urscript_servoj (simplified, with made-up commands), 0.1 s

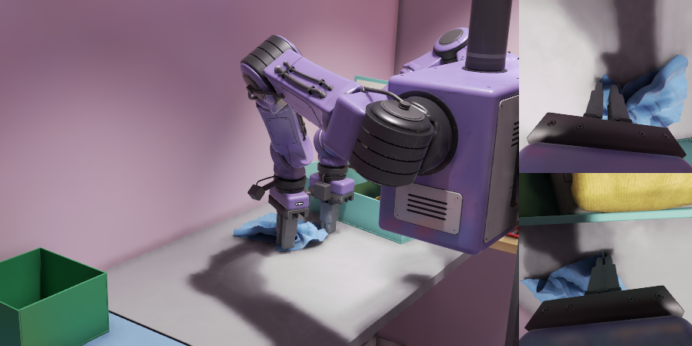R joints 106 43 45 104 -70 -63 -16, 477 -220 13, 2 0 -100, -100 1 -2, 3. L joints 107 -12 42 76 -42 -52 -33, 488 -73 21, 8 -4 -100, 90 -42 9, 14. Torso joints 758. Base. Camera -424 1126 625, 61 -74 -29, -77 -64 2
right: servoj([1.8466, 0.7512, 0.7822, 1.8223, -1.2304, -1.0913, -0.2798])
right: rq_move(248)
left: servoj([1.8724, -0.2139, 0.7291, 1.3253, -0.7350, -0.9083, -0.5735])
left: rq_move(217)
set_torso([0.758])
set_base([0.000, 0.000, 0.0000])

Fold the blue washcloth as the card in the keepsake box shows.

right: servoj([1.8368, 0.7496, 0.7817, 1.8153, -1.2300, -1.0860, -0.2867])
right: rq_move(241)
left: servoj([1.8689, -0.2159, 0.7276, 1.3220, -0.7357, -0.9075, -0.5736])
set_base([0.000, 0.000, -0.0004])
